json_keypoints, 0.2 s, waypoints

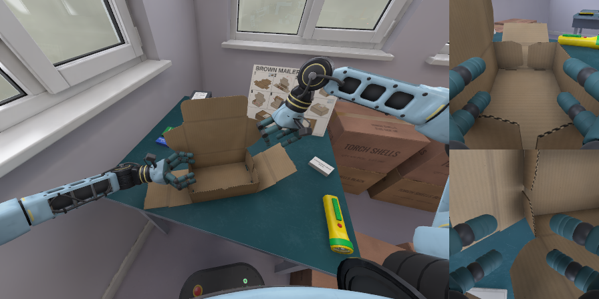R 450 -221 186, -1 25 -97, -2 97 25, 40, tips 19 -29 113, 19 28 113, -19 28 113, -19 -28 113. L 451 52 105, 2 -100 -1, -100 -2 0, 67, tips 19 42 126, 19 -42 127, -19 -42 127, -19 41 127. Base. Head -9 47. Camera 127 -12 533, 67 -11 -73, -16 -99 0
{"right": {"points": [450.5, -251.0, 302.1, 450.4, -250.1, 178.4, 449.1, -191.9, 193.4], "thumb": [18.6, -28.5, 112.8], "index": [18.6, 27.8, 112.6], "middle": [-18.6, 28.0, 112.6], "ring": [-18.6, -27.8, 112.6]}, "left": {"points": [448.8, 171.6, 105.5, 407.2, 51.0, 104.6, 494.2, 52.3, 104.8], "thumb": [18.6, 41.7, 126.5], "index": [18.6, -41.5, 126.7], "middle": [-18.6, -41.6, 126.9], "ring": [-18.6, 41.4, 126.6]}, "base": [0.0, 0.0, 0.000], "head": [-0.157, 0.825]}

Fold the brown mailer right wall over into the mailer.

{"right": {"points": [453.6, -324.2, 270.2, 453.4, -317.8, 144.5, 451.9, -246.4, 171.2], "thumb": [18.6, -36.5, 118.8], "index": [18.6, 36.2, 119.0], "middle": [-18.6, 36.9, 119.0], "ring": [-18.6, -36.3, 119.0]}, "left": {"points": [449.8, 172.5, 94.4, 408.0, 51.8, 95.7, 495.6, 53.3, 93.4], "thumb": [18.6, 41.7, 127.3], "index": [18.6, -41.6, 126.7], "middle": [-18.6, -46.7, 126.4], "ring": [-18.6, 43.2, 126.2]}}
